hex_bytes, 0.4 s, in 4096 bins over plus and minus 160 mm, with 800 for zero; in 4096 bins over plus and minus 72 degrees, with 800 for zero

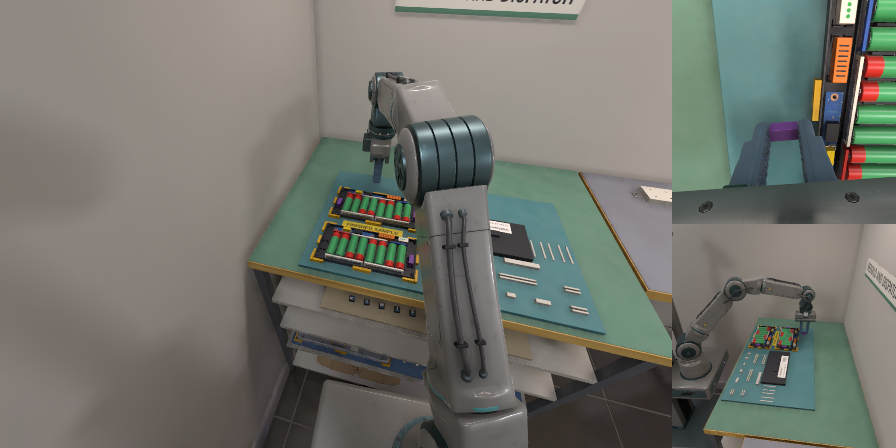R 114 458 636, 1 100 -1, -16 0 -99, 23. Base. Camera 516, 0 72 70, 100 0 0

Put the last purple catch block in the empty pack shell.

624C3275E7FD7F8843D84800800800
